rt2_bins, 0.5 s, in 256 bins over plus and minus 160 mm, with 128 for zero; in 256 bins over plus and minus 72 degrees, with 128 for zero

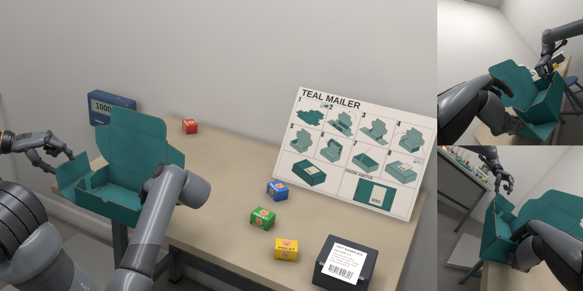R 549 -131 42, 16 30 -94, 32 88 34, 0, tips 14 41 121, 25 59 123, 6 45 64, -14 43 56. L 515 152 109, 42 -50 -76, -51 56 -65, 32, tips 18 -14 124, 27 -81 125, 6 -43 75, -13 -40 66. Base. Camera -275 -765 801, 78 41 -48, 49 -87 5

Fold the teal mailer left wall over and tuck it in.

0 128 128 128 128 128 128 255 128 128 128 128 127 129 128 128 128 128 128 128 132 167 114 146 143 105 167 128 129 128 128 128 128 128 128 128 128 128 128 128 128 128
